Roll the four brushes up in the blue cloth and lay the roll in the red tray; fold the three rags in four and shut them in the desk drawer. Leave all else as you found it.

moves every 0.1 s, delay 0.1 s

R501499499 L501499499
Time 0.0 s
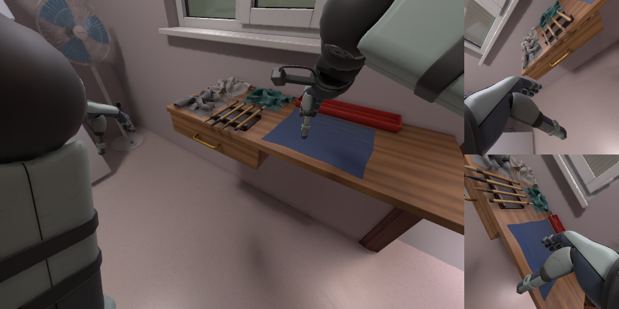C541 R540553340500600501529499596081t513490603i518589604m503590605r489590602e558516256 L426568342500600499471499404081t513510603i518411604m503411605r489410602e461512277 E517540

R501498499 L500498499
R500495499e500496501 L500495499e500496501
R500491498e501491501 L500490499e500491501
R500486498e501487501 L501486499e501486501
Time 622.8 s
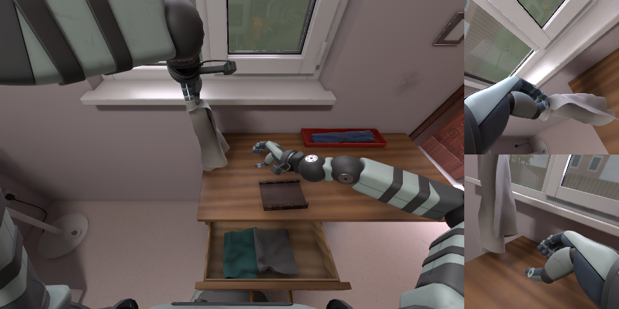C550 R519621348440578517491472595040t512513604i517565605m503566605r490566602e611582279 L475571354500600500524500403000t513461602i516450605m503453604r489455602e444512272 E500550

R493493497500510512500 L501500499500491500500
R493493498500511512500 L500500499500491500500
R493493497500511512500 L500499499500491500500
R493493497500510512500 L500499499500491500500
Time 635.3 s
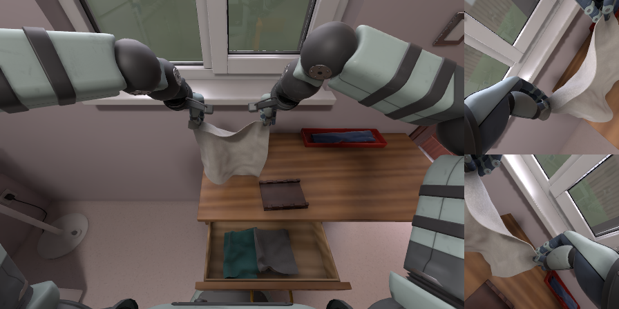C550 R523584350500600499486501599000t513540603i520544606m502538604r490538602e580539292 L475585349500600500480500402000t513461601i516450605m503453604r489455602e426515273 E500550

R501500500
hold
hold
hold
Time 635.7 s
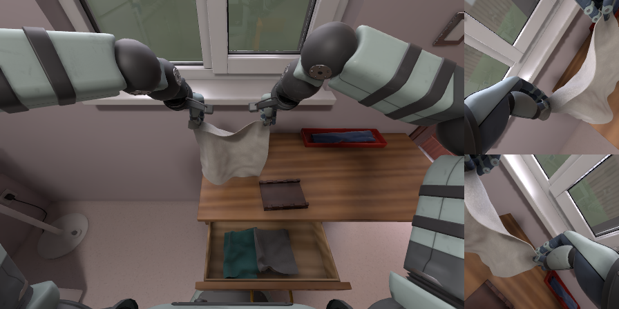C550 R523584350500600499486501599000t513540603i520544606m502538604r490538602e580539292 L475585349500600500480500402000t513461601i516450605m503453604r489455602e426515273 E500550

hold
hold
hold
hold
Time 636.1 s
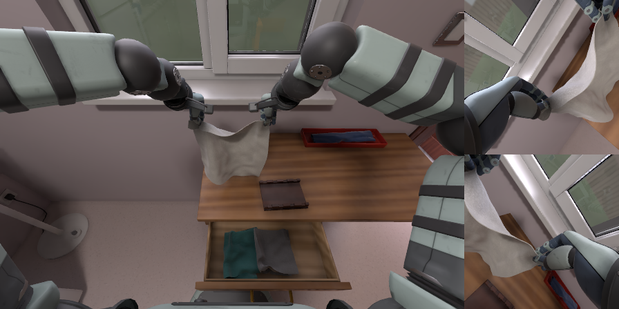C550 R523584350500600499486501599000t513540603i520544606m502538604r490538602e580539293 L475585349500600500480500402000t513461601i516450605m503453604r489455602e426515273 E500550

hold
hold
hold
hold
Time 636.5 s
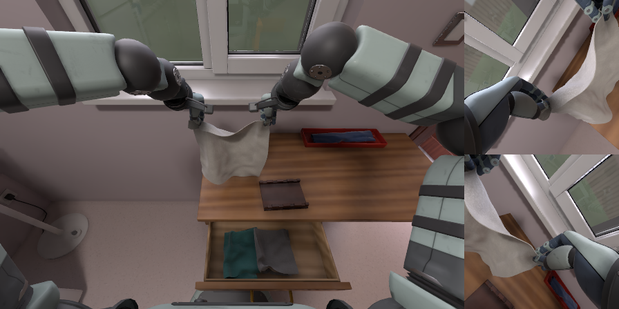C550 R523584350500600499486501599000t513540603i520544606m502538604r490538602e580539292 L475585349500600500480500402000t513461601i516450605m503453604r489455602e426515273 E500550

hold
hold
hold
hold
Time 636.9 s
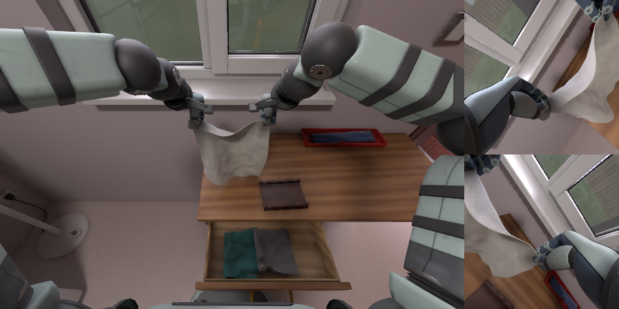C550 R523584350500600499486501599000t513540603i520544606m502538604r490538602e580539292 L475585349500600500480500402000t513461601i516450605m503453604r489455602e426515273 E500550

hold
R501499499
R502499499 L499499499
R503499499e501495497 L497499499
R503499498e501493495 L497499499
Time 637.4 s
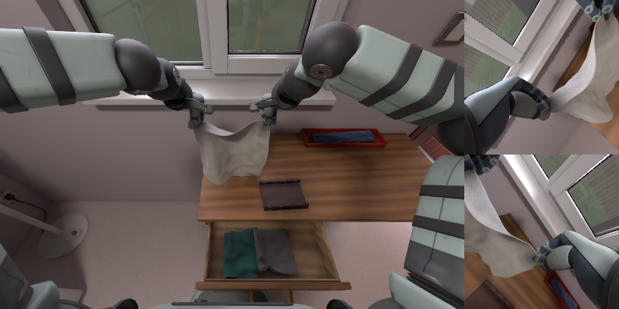C550 R523584350500600499486501599000t513540603i520544606m502538604r490538602e580539292 L475585349500600500480500402000t513461601i516450605m503453604r489455602e426515273 E500550

R503499498e501495496 L497500498
Re501497497 L497500498
R503499499 L497499499
R503499499e501496497 L497499499
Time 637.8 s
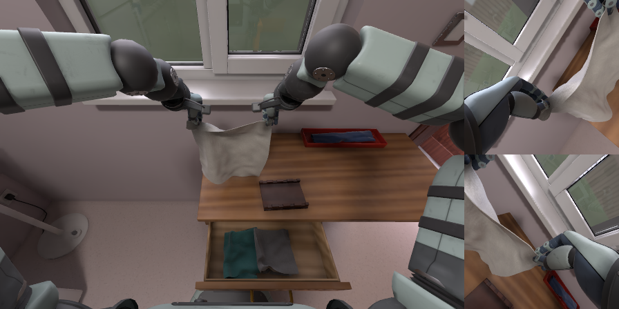C550 R524584350500600500486500599000t513540603i520544606m502538604r490538602e581536290 L473585349500600500480500402000t513461601i516450605m503453604r489455602e425516273 E500550

R503500499e501495496 L497499499
R503499498e500495496 L497499499
R503500498e500497497 L496499499
R503499499e500497497 L496499499
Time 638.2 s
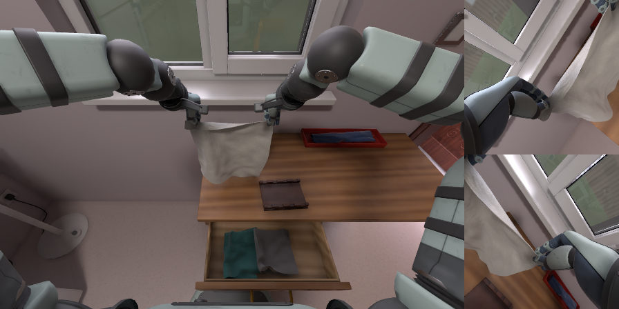C550 R525584350500600499486500599000t513540603i520544606m502538604r490538602e582535288 L472585349500600500480500402000t513461601i516450605m503453604r489455602e424516273 E500550

R503499499e500496497 L497500499
R503499499e500496497 L497500499
R503499499e500496497 L497499498
R500500499e499501502 L500499499
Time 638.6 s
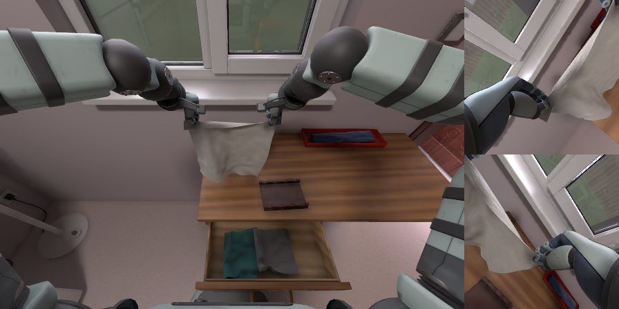C550 R527584350500600499486501599000t513540603i520544606m502538604r490538602e582533287 L471585349500600500480500402000t513461601i516450605m503453604r489455602e423516272 E500550

hold
L501500499
hold
R500499498
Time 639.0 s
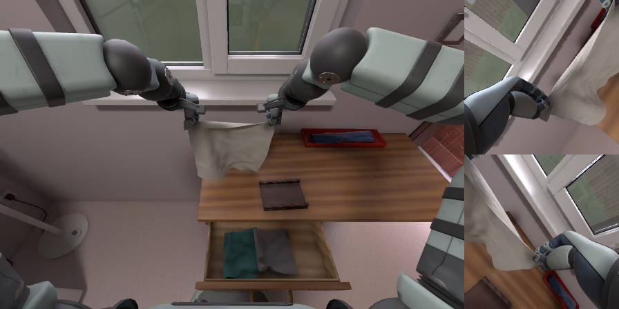C550 R527584350500600500486500599000t513540603i520544606m502538604r490538602e582533287 L471585349500600500480500402000t513460601i516450605m503453604r489455602e423516273 E500550

hold
hold
hold
hold
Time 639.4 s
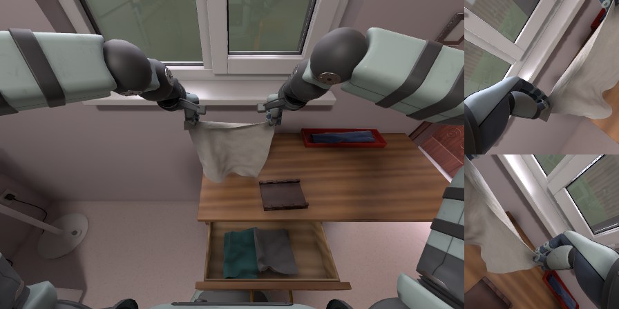C550 R527584350500600500486500599000t513540603i520544606m502538604r490538602e582533287 L471585349500600500480500402000t513460601i516450605m503453604r489455602e423516273 E500550

hold
hold
hold
hold
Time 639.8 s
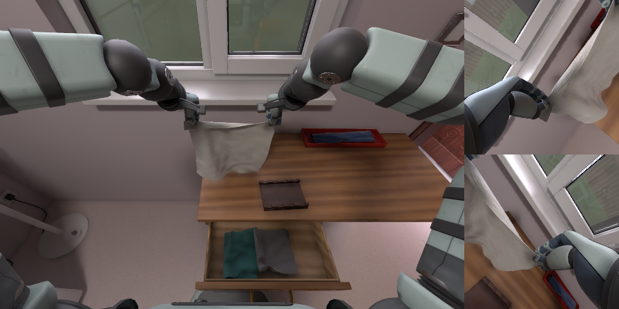C550 R527584350500600500486500599000t513540603i520544606m502538604r490538602e582533287 L471585349500600500480500402000t513460601i516450605m503453604r489455602e423516273 E500550

hold
hold
hold
hold
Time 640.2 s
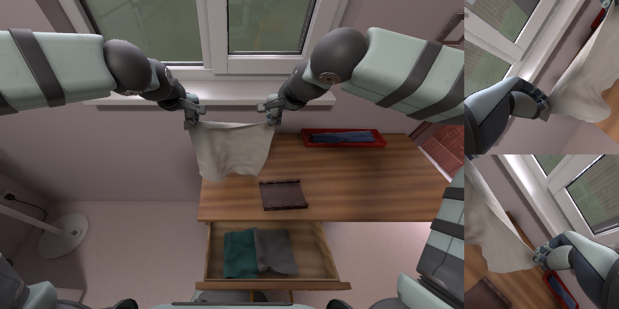C550 R527584350500600500486500599000t513540603i520544606m502538604r490538602e582533287 L471585349500600500480500402000t513460601i516450605m503453604r489455602e423516273 E500550

hold
hold
hold
hold
